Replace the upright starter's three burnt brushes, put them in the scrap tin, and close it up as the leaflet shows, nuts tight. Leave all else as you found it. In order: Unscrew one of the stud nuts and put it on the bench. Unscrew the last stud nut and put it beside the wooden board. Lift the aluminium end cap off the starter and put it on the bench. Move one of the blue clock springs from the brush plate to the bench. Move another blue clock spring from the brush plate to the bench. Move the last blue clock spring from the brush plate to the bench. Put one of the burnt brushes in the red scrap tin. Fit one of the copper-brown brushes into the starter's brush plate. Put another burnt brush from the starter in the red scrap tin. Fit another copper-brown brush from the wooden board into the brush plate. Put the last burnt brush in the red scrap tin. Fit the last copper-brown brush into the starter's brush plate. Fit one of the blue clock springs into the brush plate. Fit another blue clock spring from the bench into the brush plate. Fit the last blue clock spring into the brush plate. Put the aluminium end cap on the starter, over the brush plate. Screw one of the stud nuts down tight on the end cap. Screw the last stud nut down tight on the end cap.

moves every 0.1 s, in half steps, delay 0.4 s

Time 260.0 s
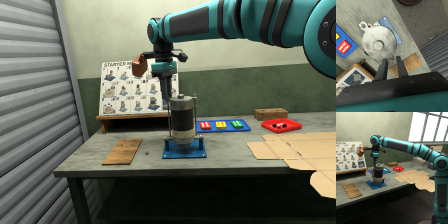C516 R497541431500600501472501404024

R501496497500368500500
R501498497499368498500
R501498497500368500500
R502498499500418500476
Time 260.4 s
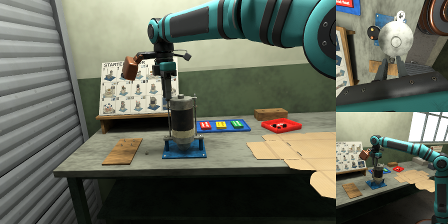C516 R497541431500600500541500409024

R502498499500504500500
R502498499499584498500
R499498498500622500500
R499498498500632500500
